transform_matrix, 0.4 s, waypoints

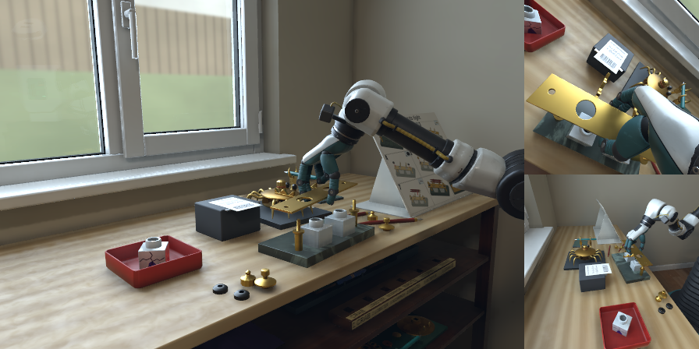R 547 -359 111, -5 10 -99, 89 -45 -9, 34, tips 15 21 124, 24 74 125, 6 67 124, -10 42 56, -22 42 51. Base. Camera 399 493 317, 30 -94 -18, -95 -30 -2
matrix: 0.455 0.889 -0.052 0.547 0.888 -0.449 0.101 -0.359 0.067 -0.092 -0.994 0.111; gripper: 0.034; thumb: 0.015 0.021 0.124; index: 0.024 0.074 0.125; middle: 0.006 0.067 0.124; ring: -0.010 0.042 0.056; little: -0.022 0.042 0.051
base: 0.000 0.000 0.000

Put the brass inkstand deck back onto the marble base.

matrix: 0.477 0.878 -0.048 0.525 0.872 -0.466 0.150 -0.379 0.110 -0.113 -0.987 0.100; gripper: 0.019; thumb: 0.017 0.040 0.120; index: 0.023 0.062 0.123; middle: 0.006 0.064 0.124; little: -0.021 0.041 0.051
